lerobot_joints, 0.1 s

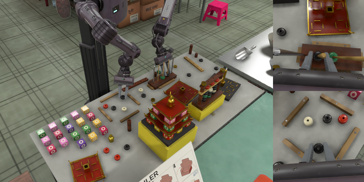R joints 93 36 -140 117 -72 -34 64, 352 -317 843, 17 -47 -87, -94 -34 0, 27. L joints 90 14 -124 99 -41 -31 -32, 495 -9 866, 46 -17 -87, -35 -94 0, 31. Torso joints 792. Base. Camera 933 -1152 1812, -37 64 -67, 86 50 0
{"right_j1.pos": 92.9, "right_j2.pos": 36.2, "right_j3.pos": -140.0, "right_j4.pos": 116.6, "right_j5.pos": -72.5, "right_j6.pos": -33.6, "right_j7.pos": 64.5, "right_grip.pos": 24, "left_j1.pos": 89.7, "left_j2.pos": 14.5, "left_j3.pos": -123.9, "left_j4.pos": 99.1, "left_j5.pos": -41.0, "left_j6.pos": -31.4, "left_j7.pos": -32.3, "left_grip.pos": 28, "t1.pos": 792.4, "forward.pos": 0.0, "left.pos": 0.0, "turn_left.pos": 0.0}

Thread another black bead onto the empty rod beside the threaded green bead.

{"right_j1.pos": 97.6, "right_j2.pos": 36.8, "right_j3.pos": -137.8, "right_j4.pos": 120.4, "right_j5.pos": -76.1, "right_j6.pos": -31.1, "right_j7.pos": 63.4, "right_grip.pos": 0, "left_j1.pos": 92.6, "left_j2.pos": 17.3, "left_j3.pos": -122.3, "left_j4.pos": 105.3, "left_j5.pos": -44.6, "left_j6.pos": -32.3, "left_j7.pos": -29.4, "left_grip.pos": 28, "t1.pos": 792.5, "forward.pos": 0.1, "left.pos": 0.0, "turn_left.pos": 0.0}
